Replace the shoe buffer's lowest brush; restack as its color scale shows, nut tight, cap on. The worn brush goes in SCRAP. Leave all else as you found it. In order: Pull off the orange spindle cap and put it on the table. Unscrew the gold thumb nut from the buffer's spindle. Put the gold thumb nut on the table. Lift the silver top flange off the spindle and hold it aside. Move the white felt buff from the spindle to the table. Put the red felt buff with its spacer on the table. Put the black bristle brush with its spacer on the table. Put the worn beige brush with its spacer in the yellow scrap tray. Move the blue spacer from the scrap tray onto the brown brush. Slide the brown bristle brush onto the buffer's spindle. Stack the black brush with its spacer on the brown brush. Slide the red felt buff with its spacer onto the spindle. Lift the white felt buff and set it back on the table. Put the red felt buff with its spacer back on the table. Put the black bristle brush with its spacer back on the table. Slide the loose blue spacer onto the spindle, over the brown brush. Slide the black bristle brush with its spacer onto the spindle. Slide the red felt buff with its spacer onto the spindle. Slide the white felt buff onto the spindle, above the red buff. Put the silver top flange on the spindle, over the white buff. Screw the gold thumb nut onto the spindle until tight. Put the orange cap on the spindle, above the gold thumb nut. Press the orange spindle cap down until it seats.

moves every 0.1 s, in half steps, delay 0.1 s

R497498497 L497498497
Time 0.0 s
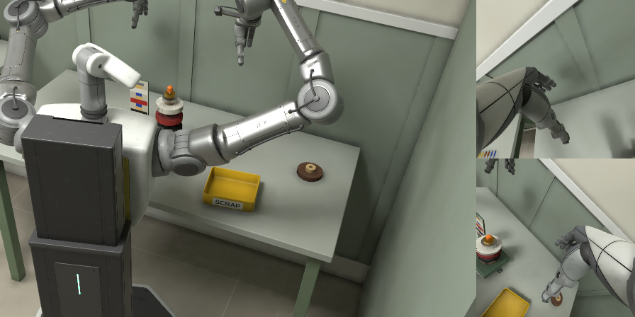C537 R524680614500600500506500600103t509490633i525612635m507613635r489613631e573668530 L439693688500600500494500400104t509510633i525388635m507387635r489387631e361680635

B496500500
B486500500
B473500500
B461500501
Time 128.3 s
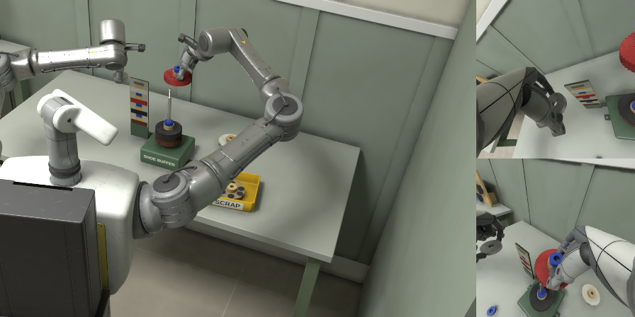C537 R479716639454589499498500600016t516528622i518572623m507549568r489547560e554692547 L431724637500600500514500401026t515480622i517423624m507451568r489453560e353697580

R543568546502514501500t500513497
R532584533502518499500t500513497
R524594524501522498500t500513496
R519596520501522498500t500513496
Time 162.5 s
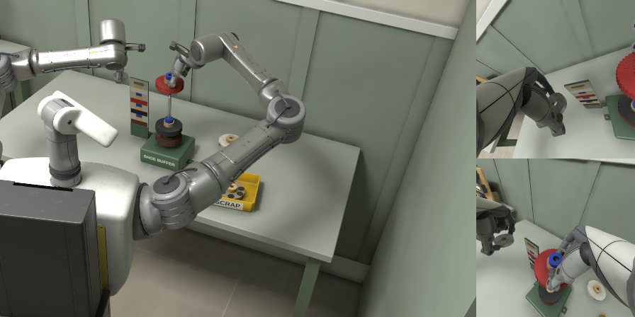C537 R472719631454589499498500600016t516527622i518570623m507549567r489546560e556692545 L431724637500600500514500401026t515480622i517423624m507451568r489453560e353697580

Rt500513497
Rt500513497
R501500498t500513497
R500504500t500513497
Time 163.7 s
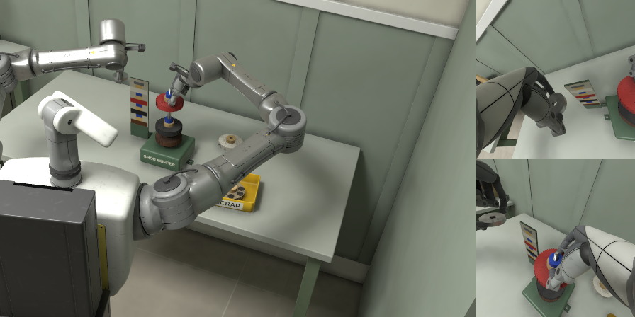C537 R472739631453589499498500600016t516527622i518571623m507549567r489546560e558700545 L431724637500600500514500401026t515480622i517423624m507451568r489453560e353697580

R499556498t500513497e501524504
R497534497t500513497
R497514495t500513497
Rt500513497
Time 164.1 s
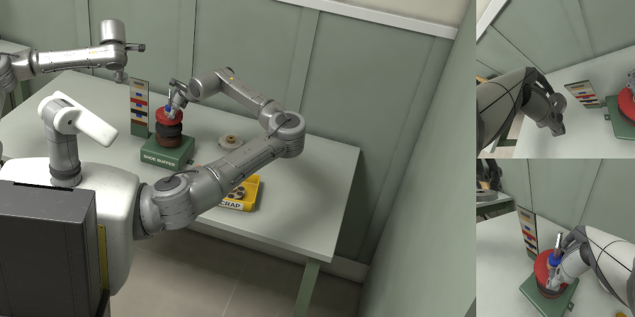C537 R472750631453588499498500600016t516527622i518571623m507549567r489546560e559704545 L431724637500600500514500401026t515480622i517423624m507451568r489453560e353697580

R499498498t500513497
Rt500513497
Rt500510498i502490496
R499498498t500503499i501496499
R499500498t500499500i500501500
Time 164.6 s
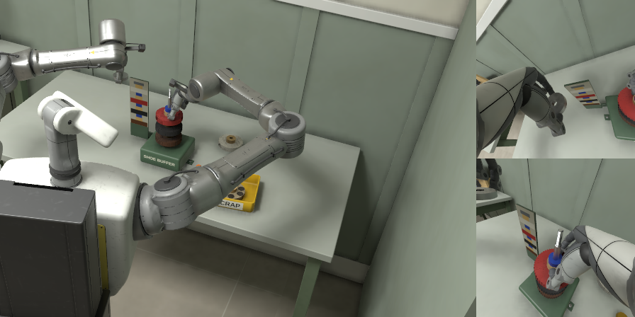C537 R472750631453588499498500600016t516527622i518571623m507549567r489546560e559704545 L431724637500600500514500401026t515480622i517423624m507451568r489453560e353697580

hold
Rt500499500
Rt500499500i500501500
R501498498t499497500i499502500
R516492496t499492500i499508499m500499504r500499503
R536484498t498489502i498512499m500499506r500498506
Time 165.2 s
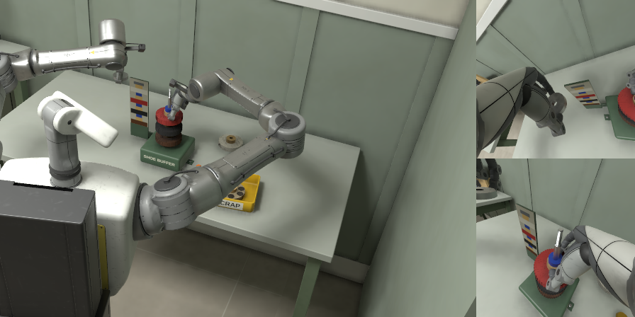C537 R472750631454589499498500600020t516525622i518574624m507549567r489546560e559704545 L431724637500600500514500401026t515480622i517423624m507451568r489453560e353697580

R562480502t499494501i499508500m500499506r501497507
R582484506500504500500t500499500m500500507r500498507
R585510517500514500500i500499501m499500506
R577536529500522500500t500502499i500499500m499500505r500500503
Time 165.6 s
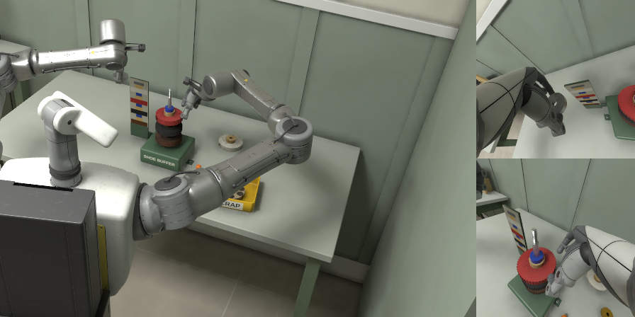C537 R486747632454589500499500600032t514517623i516584623m507547575r489543568e564705539 L431724637500600500514500401026t515480622i517423624m507451568r489453560e353697580

R568552537501526498500
R564558538501528498500m500500502r500500501
R562560537501528498500
R564558538500530500500
